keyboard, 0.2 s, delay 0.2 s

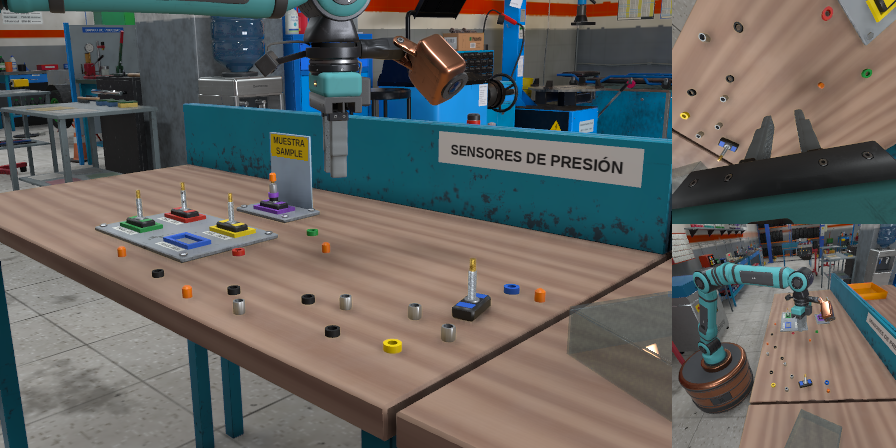R -4 152 900, -1 100 1, -21 -1 98, 30. Camera 296, -1 25 97, 100 2 0

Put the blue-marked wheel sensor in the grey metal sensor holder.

> d33 f4 s36 e1
